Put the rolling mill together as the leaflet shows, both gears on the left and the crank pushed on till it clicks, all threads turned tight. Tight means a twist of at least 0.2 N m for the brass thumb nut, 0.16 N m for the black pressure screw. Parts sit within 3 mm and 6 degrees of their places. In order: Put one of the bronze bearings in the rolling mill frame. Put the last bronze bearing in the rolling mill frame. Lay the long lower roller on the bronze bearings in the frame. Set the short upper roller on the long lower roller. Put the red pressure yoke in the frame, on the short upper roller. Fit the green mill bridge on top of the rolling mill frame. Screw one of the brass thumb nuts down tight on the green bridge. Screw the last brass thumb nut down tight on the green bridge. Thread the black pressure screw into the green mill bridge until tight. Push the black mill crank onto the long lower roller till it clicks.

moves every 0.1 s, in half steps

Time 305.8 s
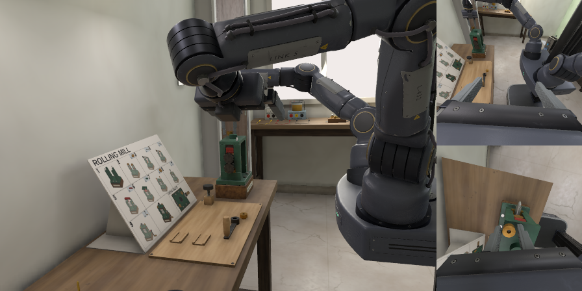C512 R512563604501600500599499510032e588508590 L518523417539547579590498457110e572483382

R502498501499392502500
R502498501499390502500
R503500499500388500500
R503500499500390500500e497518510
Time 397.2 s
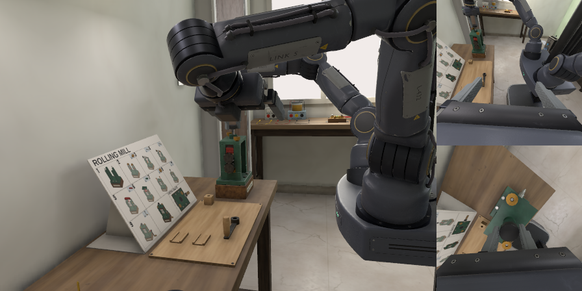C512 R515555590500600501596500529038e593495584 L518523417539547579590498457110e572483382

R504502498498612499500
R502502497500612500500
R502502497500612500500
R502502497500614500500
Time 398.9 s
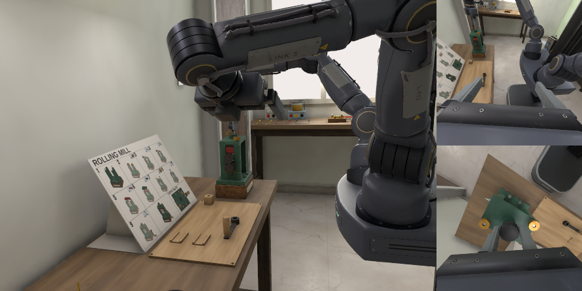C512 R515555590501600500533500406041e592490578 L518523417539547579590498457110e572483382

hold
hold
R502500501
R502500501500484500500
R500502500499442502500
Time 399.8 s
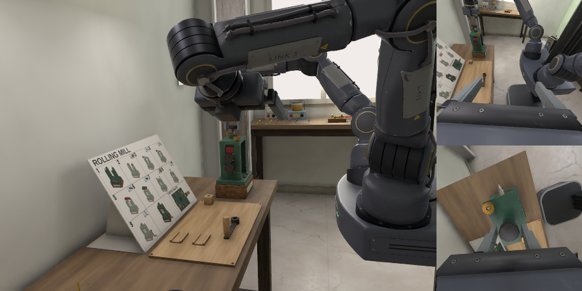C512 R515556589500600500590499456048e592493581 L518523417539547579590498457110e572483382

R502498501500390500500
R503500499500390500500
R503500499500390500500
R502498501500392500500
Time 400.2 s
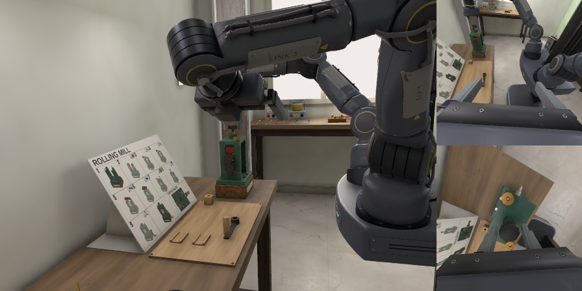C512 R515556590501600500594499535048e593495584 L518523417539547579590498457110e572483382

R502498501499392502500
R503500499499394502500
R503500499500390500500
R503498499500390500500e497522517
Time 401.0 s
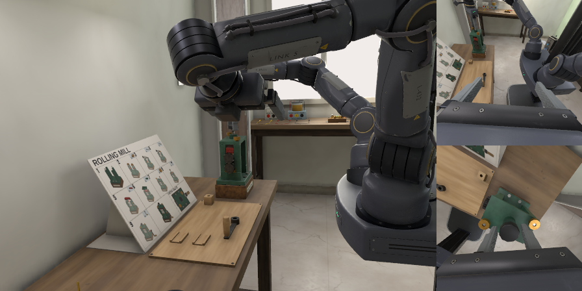C512 R515555590500600500461500592048e593502589 L518523417539547579590498457110e572483382

R503500499500392500500
R502500501500392500500
R503498499500390500500
R503498499500392500500
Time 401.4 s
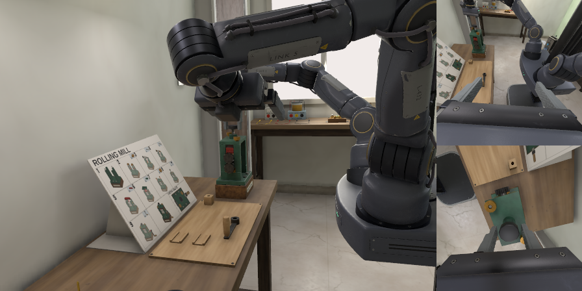C512 R515555590500600501407500536048e593505591 L518523417539547579590498457110e572483382

R503500499500392500500
R502500501500394500500
R502498501500390500500
R503498499500390500500
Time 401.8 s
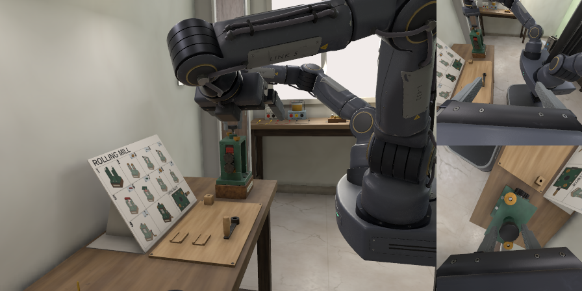C512 R515555590500600500409500458048e592508593 L518523417539547579590498457110e572483382

R503500499500390500500
R502500501500392500500e490522508
R503498499500410500500
R503498499500452500500
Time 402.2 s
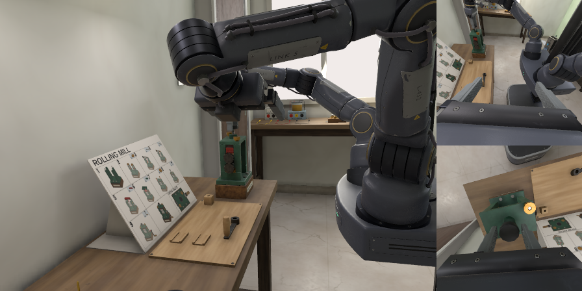C512 R515555590500600500464500407048e592512595 L518523417539547579590498457110e572483382

hold
R501500498500498500500
R501500498500500500487
R502498501
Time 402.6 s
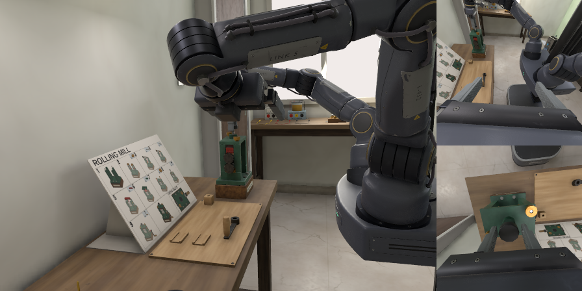C512 R515556589500600500471500404048e591512595 L518523417539547579590498457110e572483382

R502498501
hold
hold
R503498499500500500494
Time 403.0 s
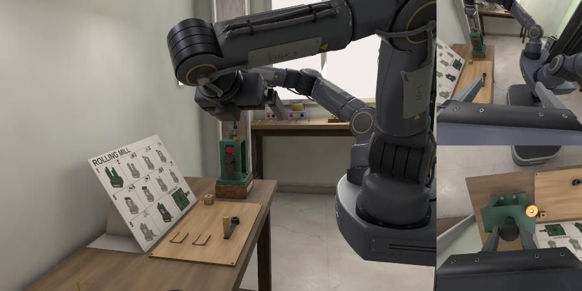C512 R515555590500600500471500404039e591512595 L518523417539547579590498457110e572483382

R503498499500516500500
R503498499500558500500
R503498499500594500500
R503498499500608500500
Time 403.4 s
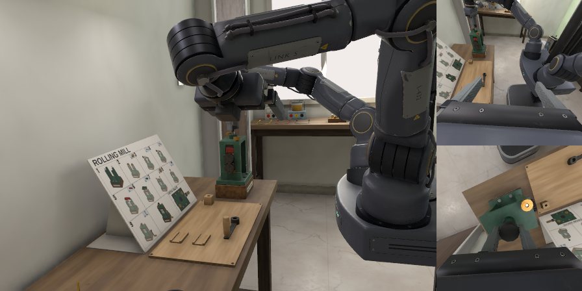C512 R515555590500600500437500423038e592510594 L518523417539547579590498457110e572483382

R503498499500606500500
R503498499500610500500
R503498499500608500500
R503498499500608500500e497490494
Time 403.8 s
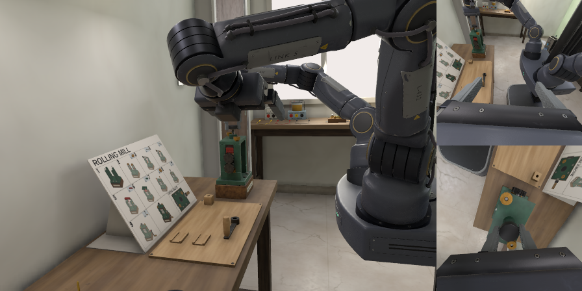C512 R515556590500600500400500491038e593507592 L518523417539547579590498457110e572483382

R501498498500610500500
R501498498500608500500
R501498498500612500500
R503498499500610500500
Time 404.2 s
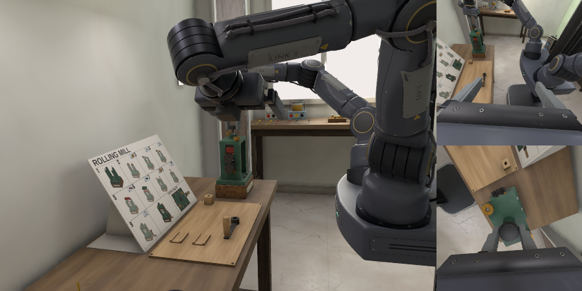C512 R515556590500600500425500566038e593504591 L518523417539547579590498457110e572483382

R503498499500608500500
R501498498500608500500
R501498498500608500500
R501498498500610500500
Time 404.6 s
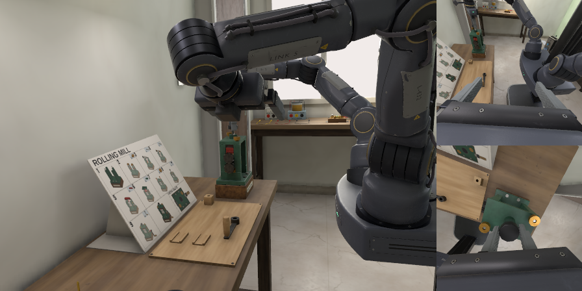C512 R515556590500600500496500600038e593500588 L518523417539547579590498457110e572483382

R501498498500610500500
R501498498500610500500
R501498498500608500500
R503498499502608501500e500492493
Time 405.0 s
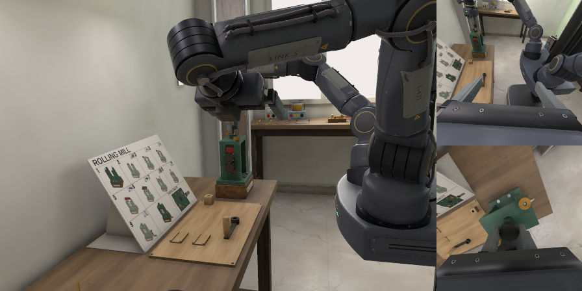C512 R515556590501600500570500571038e593497585 L518523417539547579590498457110e572483382

R503498499502606501500
R503498499500610500500
R503498499500608500500
R503498499500608500500
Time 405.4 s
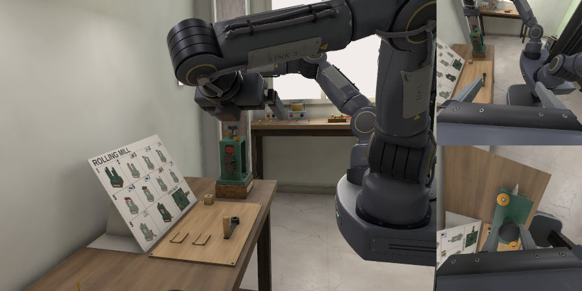C512 R515556590500600500600500499038e593494583 L518523417539547579590498457110e572483382

R503498499500608500500
R503498499500610500500
R503498499500610500500
R503498499500608500500
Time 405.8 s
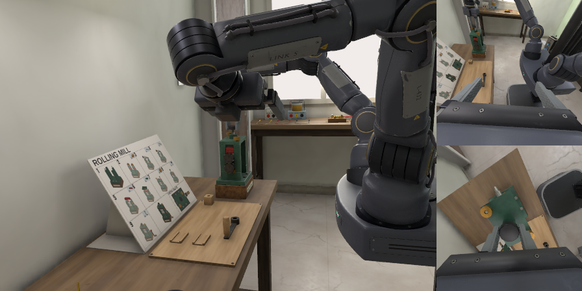C512 R515556590500600500568500427038e592491580 L518523417539547579590498457110e572483382

R503498499500592500500
R503498499500550500500
hold
hold
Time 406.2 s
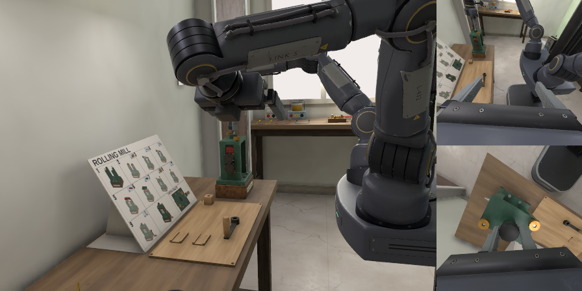C512 R515556590500600500532500405038e592490578 L518523417539547579590498457110e572483382

R503498499500500500510
hold
hold
hold
hold
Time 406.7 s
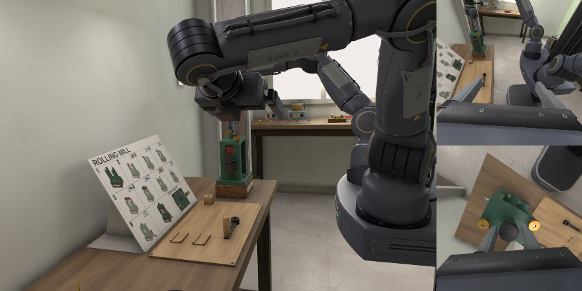C512 R515556589500600500532500405048e592490578 L518523417539547579590498457110e572483382

hold
R502500501500496500500
R502500501500464500500
R502500501500422500500
R503498499500398500500
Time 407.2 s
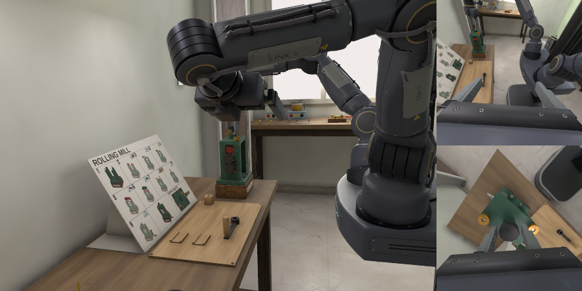C512 R515556590500600500557500418048e592491579 L518523417539547580590498457110e572483382

R503498499500392500500
R502498501500390500500
R502500501500390500500
R503500499500390500500
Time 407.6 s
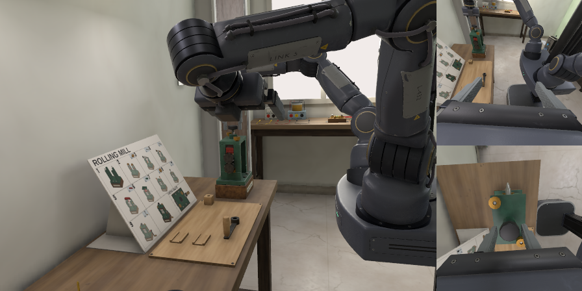C512 R515556590501600500599499485048e592493582 L518523417539547580590498457110e572483382

R503500499500392500500
R502498501499394502500e501520519
R502498501499392502500
R503498499500392500500
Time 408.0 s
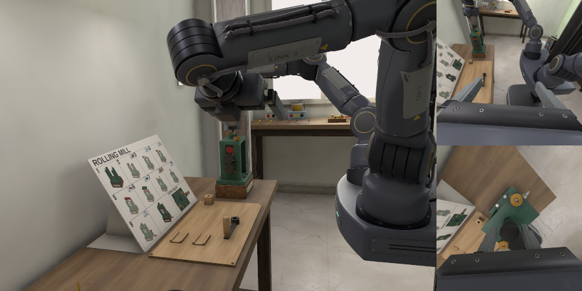C512 R515556590500600500579500561048e593497585 L518523417539547579590498457110e572483382

R503500499500392500500
R502500501500392500500
R503498499500390500500
R503498499500390500500
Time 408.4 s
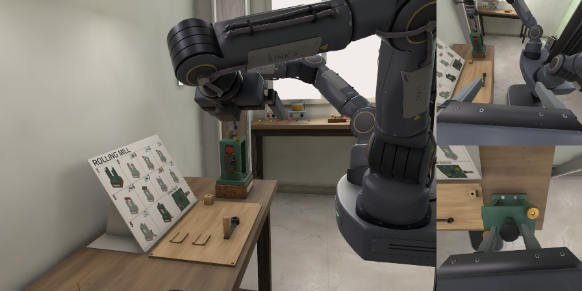C512 R515556590500600500510500599048e593500588 L518523417539547579590498457110e572483382

R503500499500392500500
R502500501500392500500
R502498501500392500500
R503498499500390500500
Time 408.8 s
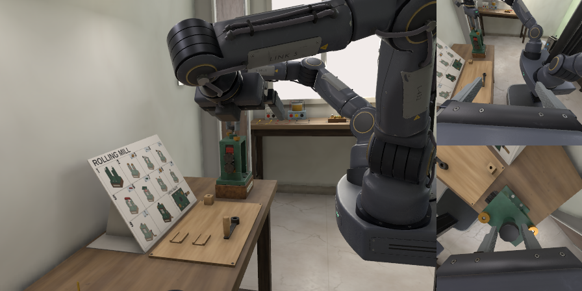C512 R515556590500600500436500577048e593503590 L518523417539547579590498457110e572483382

R503498499500390500500
R503500499500392500500
R502500501500390500500e495524513
R503498499500392500500
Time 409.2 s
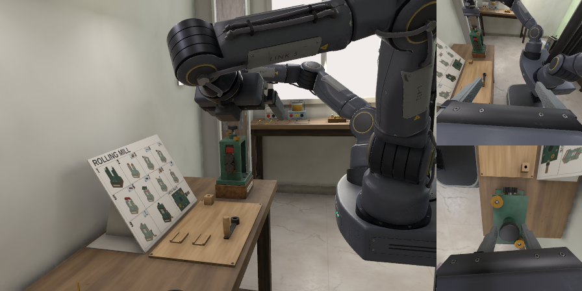C512 R515556590500600500400500506048e593507592 L518523417539547579590498457110e572483382

R503498499500394500500
R503498499500390500500
R502500501500392500500
R502500501500390500500
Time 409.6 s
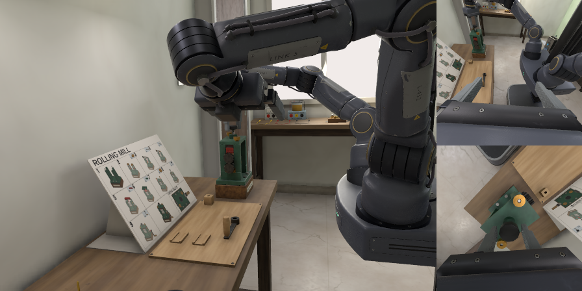C512 R515556590500600500427500432048e592510594 L518523417539547579590498457110e572483382

R501498498501394498500
R503498499501426498500
R501498498500472500500
hold
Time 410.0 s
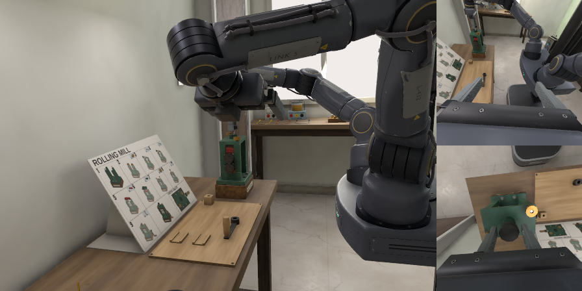C512 R515556590500600500471500404048e591512595 L518523417539547579590498457110e572483382

R503500499500500500487
hold
hold
R502498501
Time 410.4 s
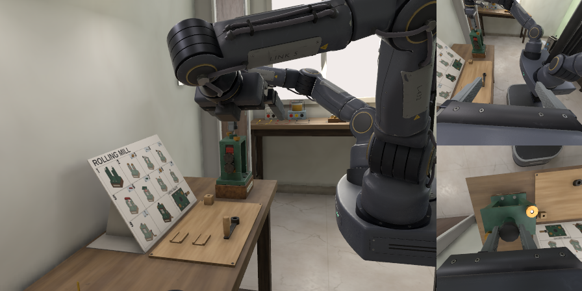C512 R515556590500600500471500404039e591512595 L518523417539547579590498457110e572483382

R501498498500504500495
R501498498500536500500
R501498498499578502500
R501498498499604502500
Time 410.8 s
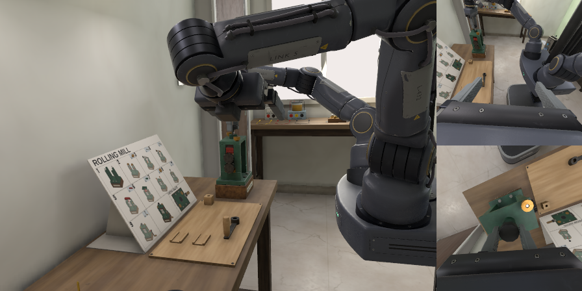C512 R515556590500600500438500422038e592511594 L518523417539547579590498457110e572483382

R501498498500608500500e501490494
R503498499500610500500
R503498499500610500500
R503498499502608501500
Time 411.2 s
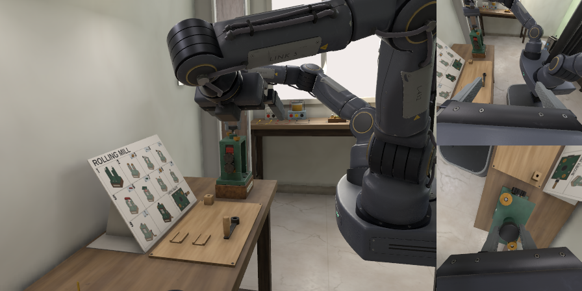C512 R515556590500600500400500492038e592508593 L518523417539547579590498457110e572483382

R503498499502606501500
R503498499500608500500
R503498499499608502500
R503498499499608502500
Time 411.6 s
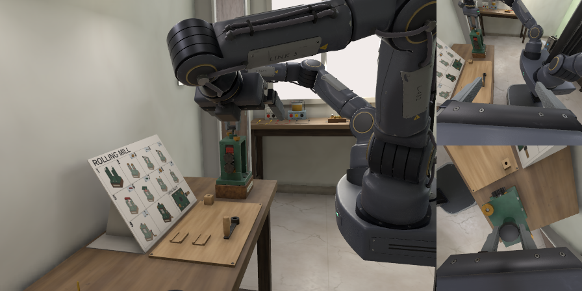C512 R515556590500600500425500566038e593504591 L518523417539547579590498457110e572483382

R503498499500610500500e500490493
R503498499500610500500
R503498499500606500500
R503498499500608500500
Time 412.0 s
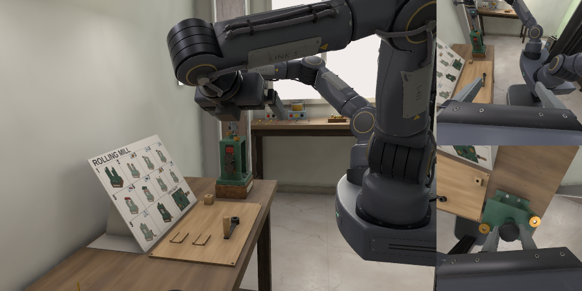C512 R515556590500600500496500600038e593501589 L518523417539547579590498457110e572483382

R503498499500610500500
R503498499501606498500
R503498499501608498500
R503498499500608500500
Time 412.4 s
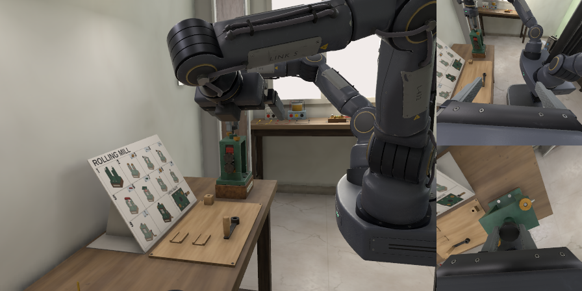C512 R515556590500600500569500573038e593498586 L518523417539547579590498457110e572483382

R503498499502610501500
R503498499500610500500
R503498499500608500500
R501498498500610500500e494492490
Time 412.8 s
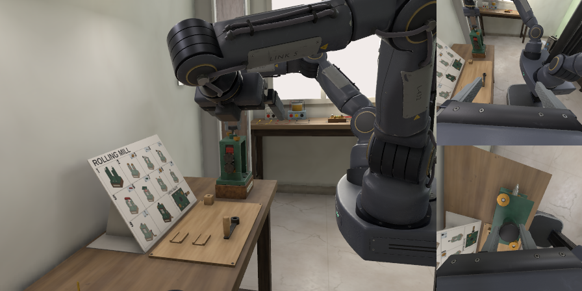C512 R515556590500600500600500500038e593494583 L518523417539547579590498457110e572483382

R501498498500608500500
R501498498500608500500
R501498498500610500500
R501498498500610500500
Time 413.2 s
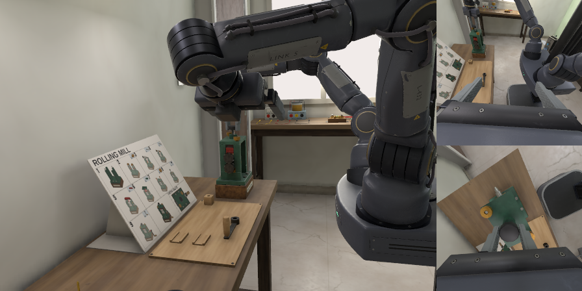C512 R515556590500600500569500427038e592492580 L518523417539547579590498457110e572483382

R501498498500606500500
R501498498499572502500
R501498498499530502500
hold
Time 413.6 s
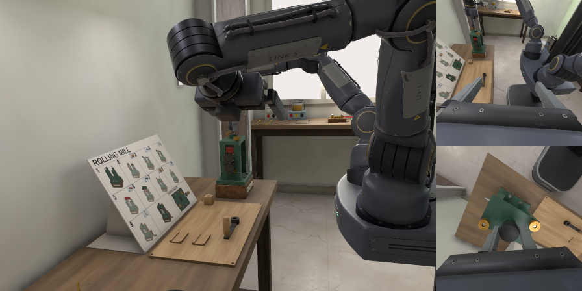C512 R515556590500600500532500405038e592490578 L518523417539547579590498457110e572483382

hold
R501498498500498500510
hold
hold
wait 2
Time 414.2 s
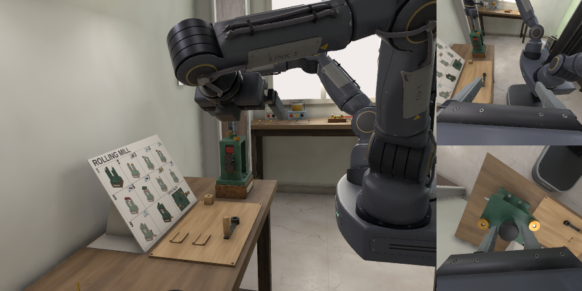C512 R514556589500600500533500405048e592490578 L518523417539547580590498457110e572483382

R503500502500500500500
R503500502500498500500
R503498502500464500500
R502498501500420500500
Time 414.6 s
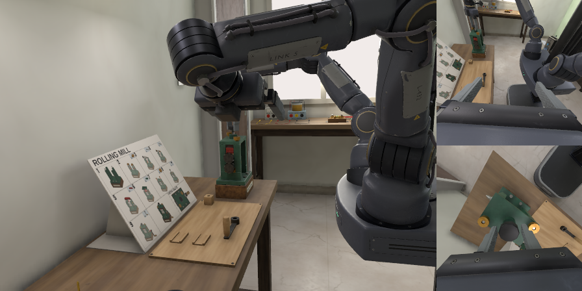C512 R515556590500600500550500413048e592490578 L518523417539547580590498457110e572483382

R503500499500398500500
R503500499500394500500
R503498499500392500500
R502498501500390500500
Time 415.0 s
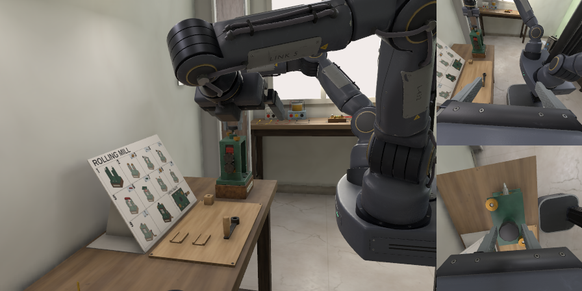C512 R515556589500600500597500475048e593493581 L518523417539547579590498457110e572483382

R502498501500390500500e501520519
R503500499500392500500
R503500499500390500500
R502498501500392500500
